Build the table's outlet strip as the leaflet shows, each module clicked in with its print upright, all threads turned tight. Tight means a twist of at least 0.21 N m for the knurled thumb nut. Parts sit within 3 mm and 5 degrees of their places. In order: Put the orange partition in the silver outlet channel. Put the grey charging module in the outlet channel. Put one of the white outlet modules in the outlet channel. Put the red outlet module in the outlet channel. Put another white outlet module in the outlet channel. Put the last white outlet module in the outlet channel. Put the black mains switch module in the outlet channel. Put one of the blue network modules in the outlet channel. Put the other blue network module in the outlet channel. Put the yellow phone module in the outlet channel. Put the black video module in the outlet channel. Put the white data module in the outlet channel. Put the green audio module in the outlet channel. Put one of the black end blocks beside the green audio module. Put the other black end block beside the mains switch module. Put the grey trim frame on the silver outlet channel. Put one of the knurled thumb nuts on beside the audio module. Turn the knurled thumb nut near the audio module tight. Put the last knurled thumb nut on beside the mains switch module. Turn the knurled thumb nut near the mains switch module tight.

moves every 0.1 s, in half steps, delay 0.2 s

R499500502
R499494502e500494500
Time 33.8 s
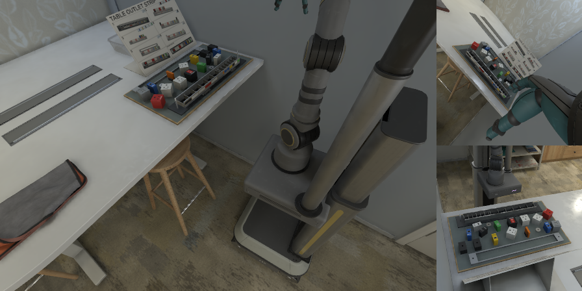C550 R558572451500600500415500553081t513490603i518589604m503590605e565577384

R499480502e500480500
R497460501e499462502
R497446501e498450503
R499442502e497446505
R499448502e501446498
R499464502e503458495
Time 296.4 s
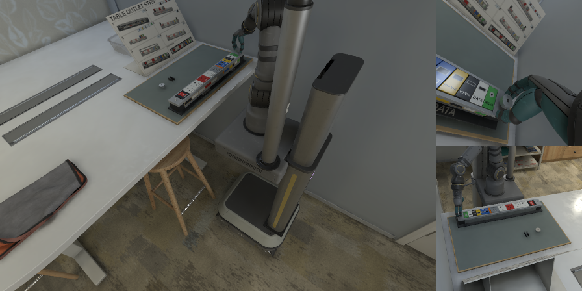C550 R521636518500600500445500583035t513518605i519567606m504564605e537564423

R447502515i500498500
R443500483
R441498470
R449498456
R471500434t509507500
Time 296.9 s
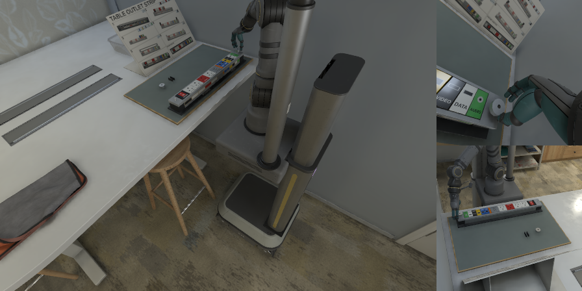C550 R517636523500600500445500584034t506514604i518560605m504560605e538565429

R511500442t507510499
R544500480t502504500
R565500524t499501500
R576502545t498499500
R565502555
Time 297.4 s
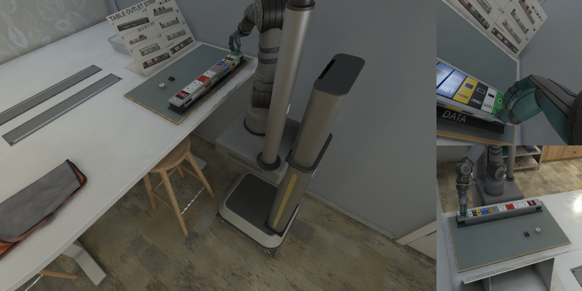C550 R515636513499600500445500583029t515519604i518561606m505562605e536564419

R520502561m499493498
R472500548i499492499m499498500
R447500515i500498499
R443500483
R441500470i500501500
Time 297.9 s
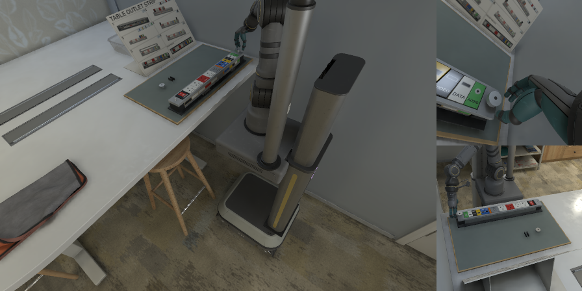C550 R521636524500600499445500584029t513518604i518560605m503560605e538565429

R448500458
R471500434t509507501
R509500441t508510500
R543500479t502504500
R565500524t499500500
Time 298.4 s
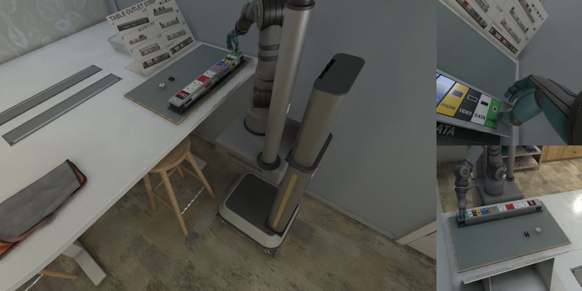C550 R512636516500600500445500584031t513517605i518561605m503560606e536564424

R578500546
R567502556
R520502561i499496500m500493498
R470500547i499492499m500498499
R445500514i500498500
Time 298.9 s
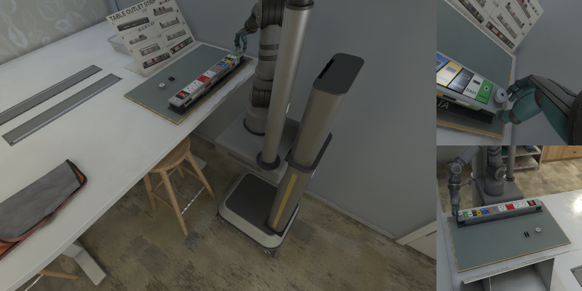C550 R524636520500600500445500583032t513518605i518564606m503561606e538564424

R443500483m500501500
R443500471
R448500458t506502500
R471500434t509507500
R509500441t507510499
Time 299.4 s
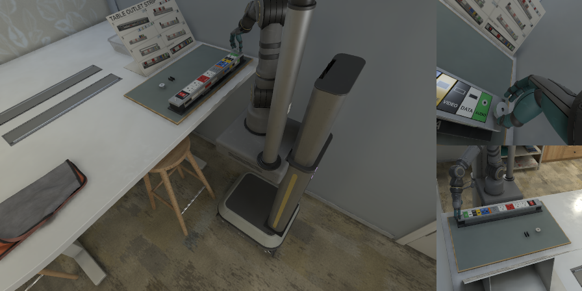C550 R515636521500600500445500584038t506510605i518561605m503561605e537565427

R544498480t502503499
R565500524t499500500
R578502546
R565502555m499495499
R520502561m499492499e516512556
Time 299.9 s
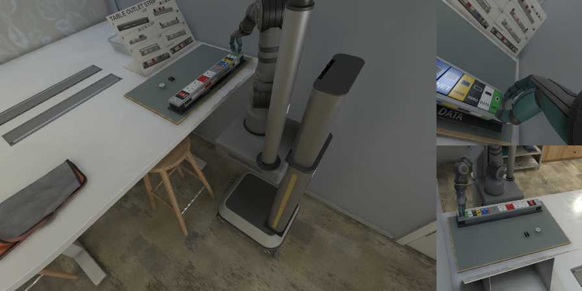C550 R518636516500600500445500583033t514518604i518561605m505567606e536564421

R470500547i498492499m500498500
R447500515i499497500
R443498483i500499500
R441498470
R447498469t505502500i500501500
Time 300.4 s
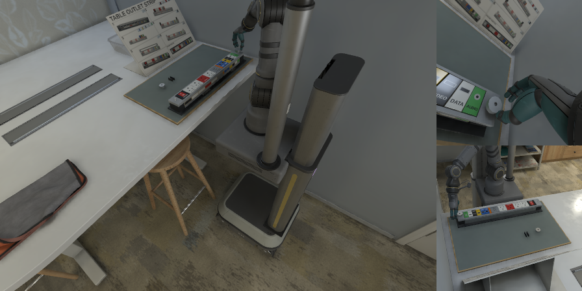C550 R519636524500600500445500584030t510517605i517560605m503560605e539566430

R471500467t508507500
R509502477t507510499
R536504498t502504500
R539504513t500501500
R525504517t498499500
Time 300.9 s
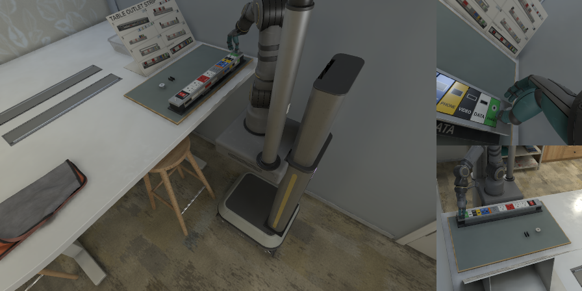C550 R513636518500600500445500584029t514519604i518561606m504560605e536564424

hold
hold
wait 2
R496500500
R480498486
R463496472
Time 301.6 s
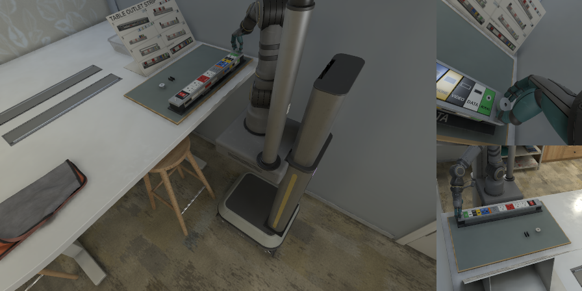C550 R518637520500600500445500584030t513518604i518561606m504560605e537565425

R468494456
R487496455
R521498484
R546500520
R567502544
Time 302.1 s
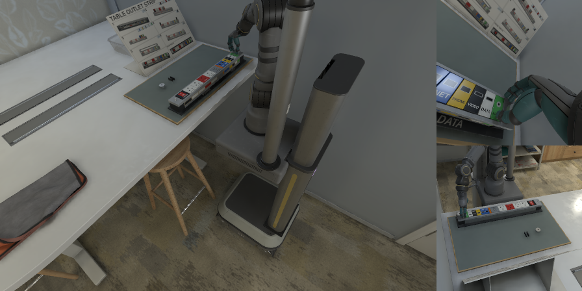C550 R513636514500600500445500584030t513518604i518561606m504560605e536564420

R576502552
R539502556
R486500555i499493499m499495499
R455500534i500495499m500499499
R458500508i500499500
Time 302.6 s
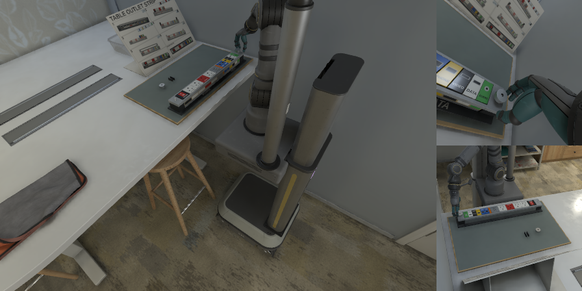C550 R524636520499600500445500583032t513518604i518564606m504562605e538565425

R471500486m500501500
R469500477t503503500
R463500483t506503501
R464500486t508506500
R481498466t509509500
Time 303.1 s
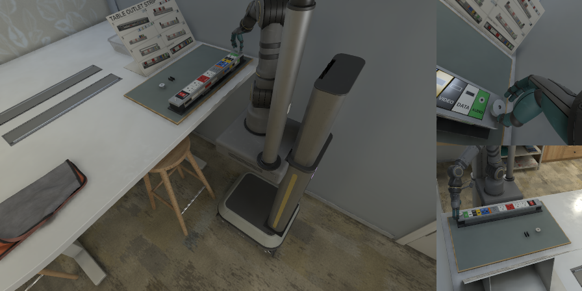C550 R517636522500600500445500584034t507514604i518561605m503561605e538565428

R504500442t506511499
R518500450
R519500479t498501500
R520500514t497498500
R529500529m500496500
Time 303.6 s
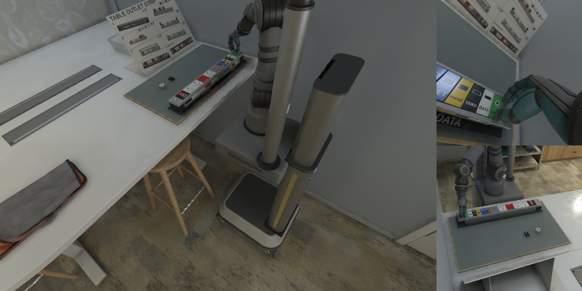C550 R515636514500600500445500584029t516520604i518561606m503562605e536564420

R540500530
R545500526m499494499
R542502515m499493498
R533500510i499495499m499494498
R503502527i499493499m500499500
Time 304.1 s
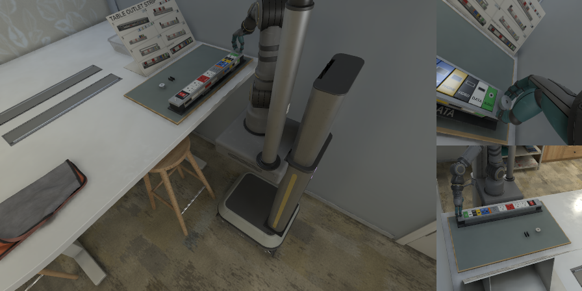C550 R520636518499600500445500583033t513518604i518565606m504563606e537564423

R469500545i499492498m500502500
R457500537i500493499
R465500512i500499500m500502500
R473500487i500501501
R469500477i500502501
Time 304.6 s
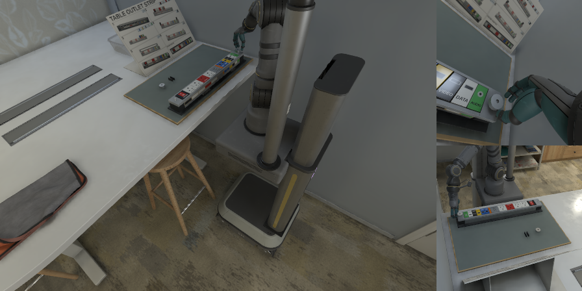C550 R520636524500600499445500584029t513518604i517559604m503560605e538565429

R462500485t505503500
R463500488t508505500
R480500463t510508501
R499502439t512511500
R514504448t509510500
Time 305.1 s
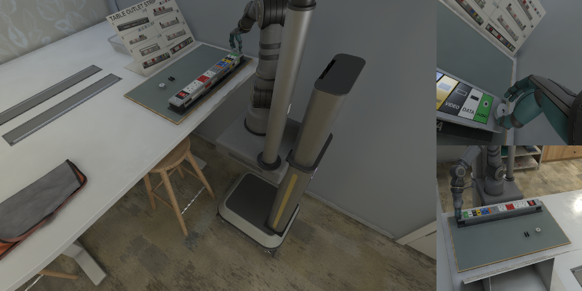C550 R515636521500600500445500584038t505510604i518560606m503561605e537565427

R520500482t500502500
R521500515t497498500
R529500529t496497500m500497500
R540500530
R550500529m499496500
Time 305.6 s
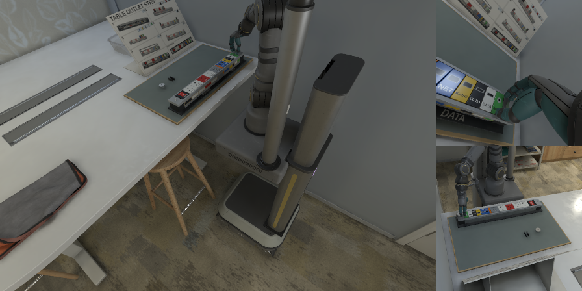C550 R515636514500600500445500583029t515520605i518560606m504563605e536564420

R545502517m499493499
R537500512m499493499
R503500527i499493499m499499500
R471500546i499491499m500501500
R457500537i500494499
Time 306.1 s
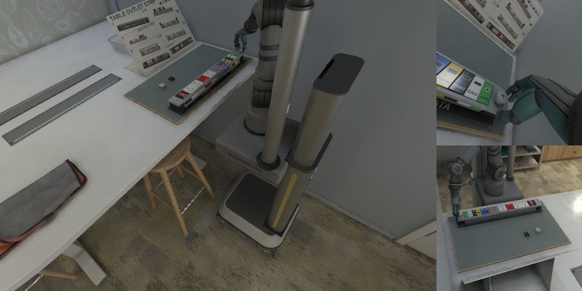C550 R523636519500600500445500584033t513518605i518567606m504559605e538564424

R465500512i500499500
R473500487i500501500m500501500
R470500480t502504500i500502500
R464500486
R463500488t508505500
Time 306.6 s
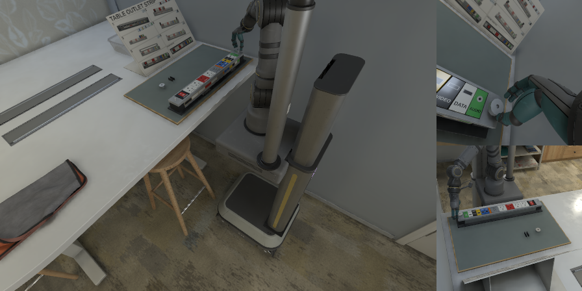C550 R518636523500600500445500584032t509515605i517559605m503560605e538565428

R478500462t512507500
R496502435t516510500
R511506446t514510499
R518502481t502502500
R521500515t497498500
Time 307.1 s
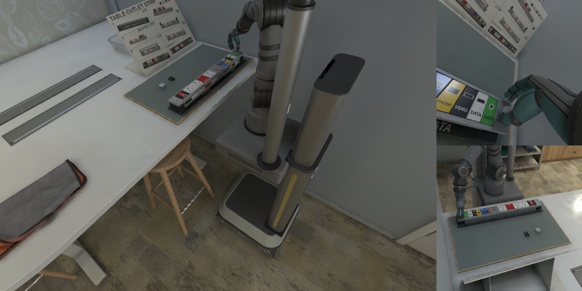C550 R514636517500600500445500583030t513518604i518560605m503561605e536564423

R529502529m500497499
R538500529t497497500
R546500525m499495498
R543500514m499493498
R538500511m500493499
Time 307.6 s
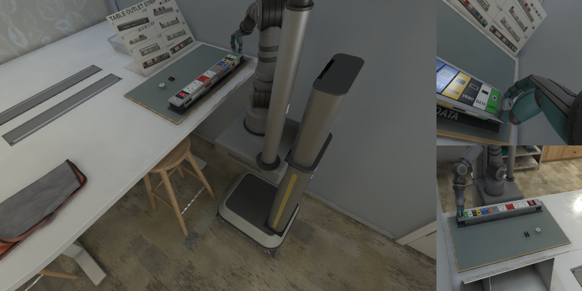C550 R518636517500600500445500583032t514519604i518561605m504565606e537564423

R503500527i499493499m500499500
R468500546i499490499m500501501
R456500539
R465500512i500499500m500502500
R475498488i500502500m500501500
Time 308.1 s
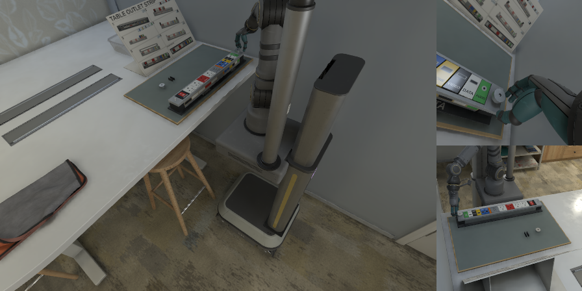C550 R522636521500600500445500584029t513518604i517560605m503559605e538565427

R471498478t502504500
R464500486t504505500
R461502491t507506500
R467502497t511508500
Rt513508500
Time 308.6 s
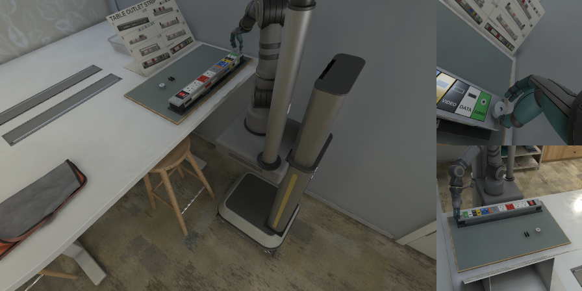C550 R516636522500600500445500584034t505513604i517560605m503561605e537565427

Rt513510500
Rt514512500
Rt514513499
Rt514515499
R497508482
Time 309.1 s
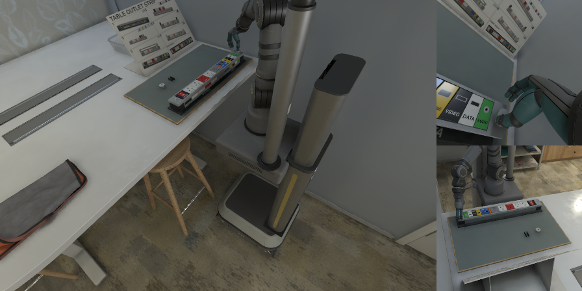C550 R513635521500600500445500584036t509512605i517560605m503561605e537565427

R514504448t503508499
R525500438t494496500
R522498462t492493501
R518500501t493493501
R524502523
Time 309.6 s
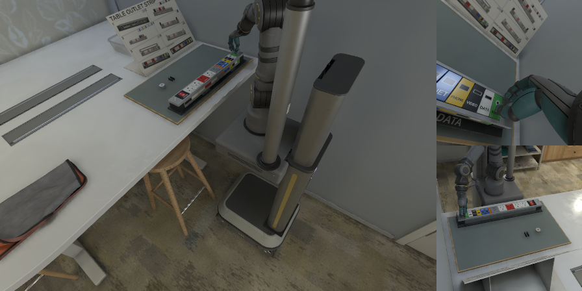C550 R515636514500600500445500584025t518524604i517560605m503561605e536564421

R534500529m500496499
R544500528
R547500523m499493499
R542500511i500498500m499493499
R530500513i499494500
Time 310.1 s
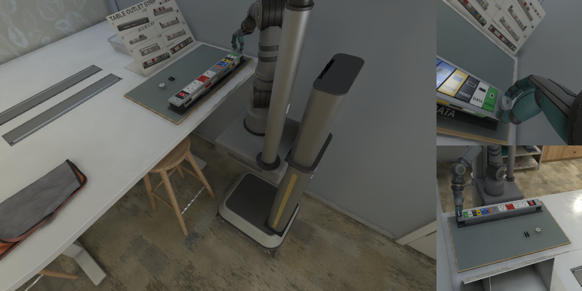C550 R519636517499600500444500583034t513518605i518564605m504565606e537564423

R506500522i499491500m499500500
R481502521i500491499m500502500
R459502506
R458504492i500501500
hold
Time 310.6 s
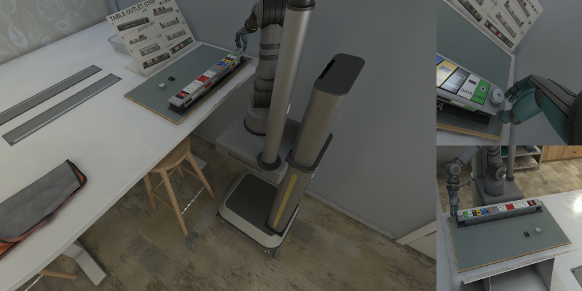C550 R522637521500600500445500584028t513518605i518558605m503560605e538565426

R487500495
hold
hold
hold
Rt500503500i500497500m500498500
Rt500506500i500495500m500495500
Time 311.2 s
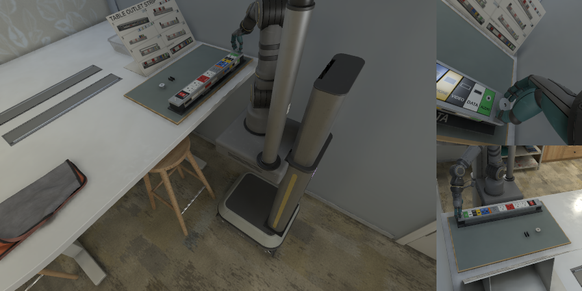C550 R518637520500600500445500584030t513518605i517560605m503561605e537565425

Ri500494500
Rt500501500i500494500m500495500
Ri500499499m500495500
Rt500500499i500500499m500495500
Rt500509498i500494498m500499499
Rt501521494i500486496m500496498
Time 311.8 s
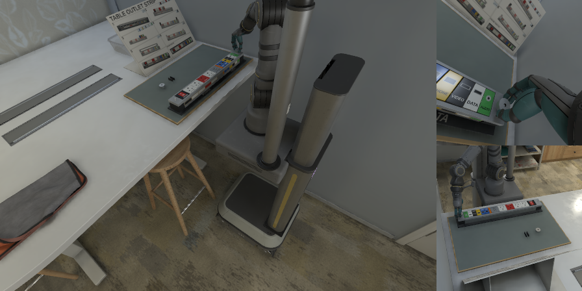C550 R518637520500600500445500584023t513520605i518556606m503555605e537565425

R500500500500502500500t502523493i499485496m501495497
R499500502500510500500t502525492i499484495m501493497
R501500503500518500500t503525491i499483494
R501500503500524500500
R501500503500526500500t503527490m500492497
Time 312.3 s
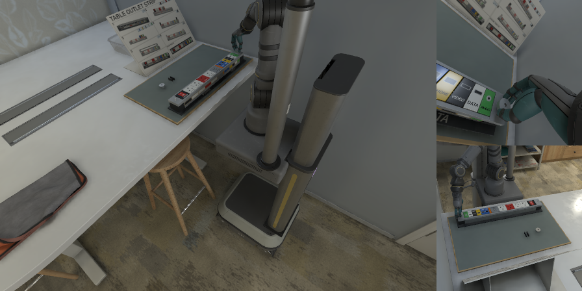C550 R518637519500600500446500584020t513522604i518554605m504554605e537565425

R499500502500528500500t504527490
R501500503500528500500t505530488i497481492m500491496
R501500503500528500500t507533486i497479491m500490496
R501500503500528500500t508534484i497478490m501489495
R501500503500528500500t509534484
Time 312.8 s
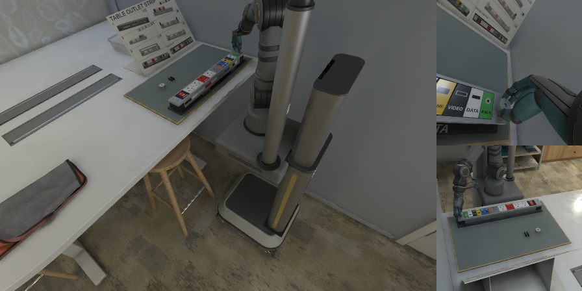C550 R517637519499600500462500593019t510522604i520553605m503554605e536564423

R501500503500528500500
R501500503500528500500
R501500503500528500500
R501500503500524500500t512534484
R502500501500518500500
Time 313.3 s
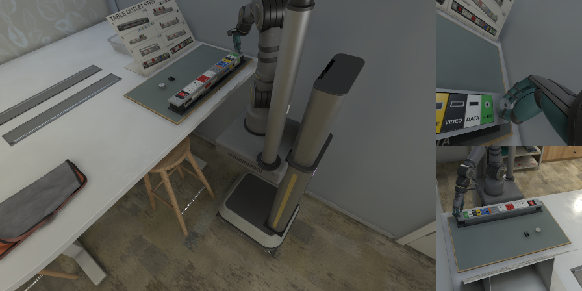C550 R518637520499600500481500598018t508523604i517553605m504554604e536564421

R502500501500512500500
R502500501498510499500
R501500503498510499500t513534484
R501500503498510499500
R502500501500510500500
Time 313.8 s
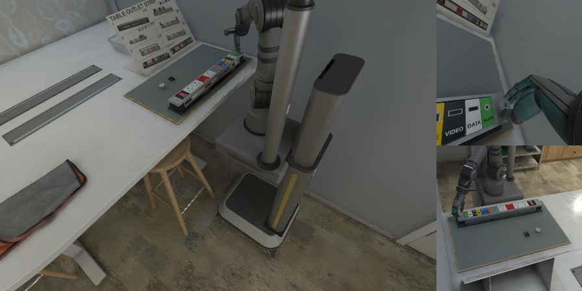C550 R518637520499600500494500600018t508523604i517553605m504554605e536564421

R502500501500510500500t514535484
R502500501500510500500
R501500503500510500500
R499500502500512500500
R499500502501512498500
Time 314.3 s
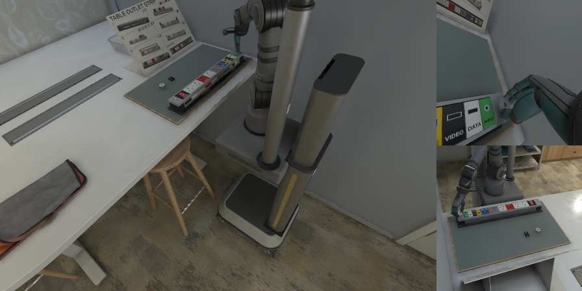C550 R518637520499600500500500600018t510522604i517553605m504553604e535564421

R499500502501512498500
R499500502500510500500
R499500502500510500500
R499500502500510500500t514535483m499491496
R499500502500510500500
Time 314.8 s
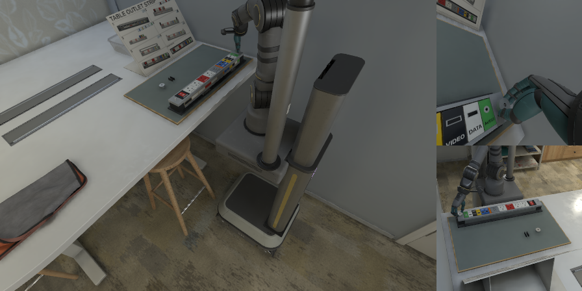C550 R518637520500600500507500600018t510522604i517553605m504553604e535564421

R499500502500510500500
R499500502500512500500
R499500502500512500500m501493497
R499500502500512500500
R499500502500510500500
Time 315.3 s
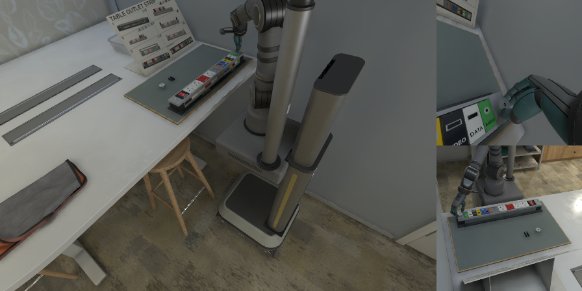C550 R518637520499600500513500599018t511522604i517553605m502552604e535564421

R499500502500510500500
R499500502500498500500
hold
hold
hold
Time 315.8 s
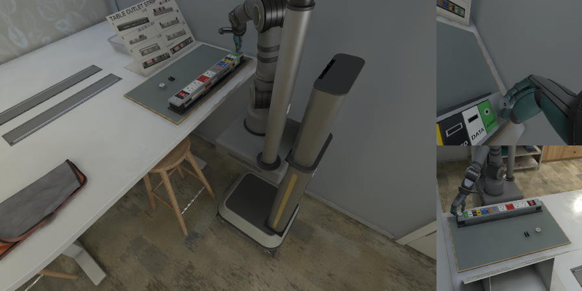C550 R518637520499600500519500598018t511522604i517554605m503552604e535564422

hold
Rt509523492i500486495m500496498
Rt502504500i500497500m500499500
Rt500499500i500501500m500501500
Rt500499500i499501500m500501500
Rt501499500i499502500m500502500
Rt501498500i500502500m500503500
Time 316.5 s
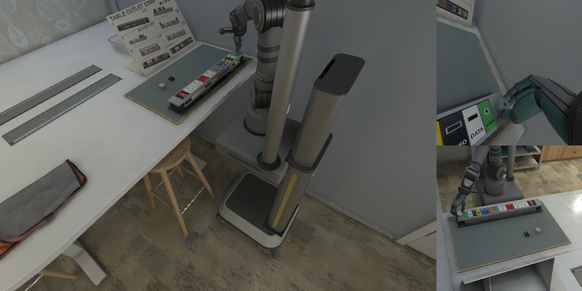C550 R518637520499600500516500599021t510521605i517555606m503553604e535564421

Rt502493499i500508499m500508500
Rt503493499i501508499m500508500
R500500500500502500500t502496500i501506500m501506501
Rt501500500m501503501
hold
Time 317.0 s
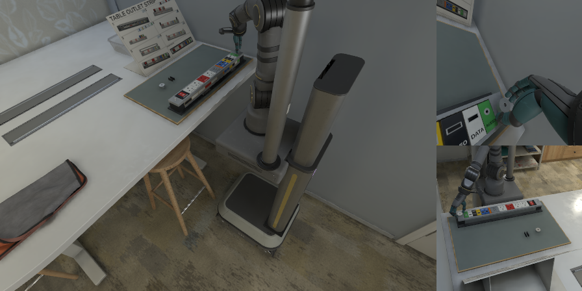C550 R518637520499600500516500599036t512514604i517563605m503561604e535564421

R499500502m500501500
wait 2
R499496502t500499500i500501500m500502500
R499492502
R499480502
R496470500
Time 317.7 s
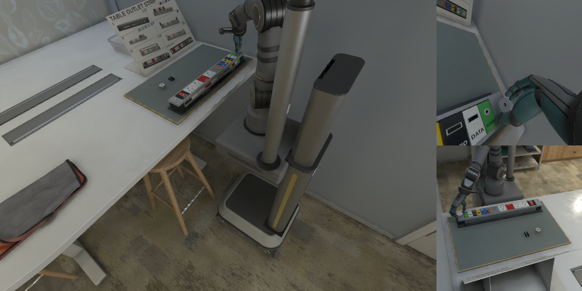C550 R518637520499600500517500599037t513514604i517564605m503564605e535564421

R478470490498496499500
R454480475498490499500
R417492456498482499500
R388498441500474500500
R365500430500470500500
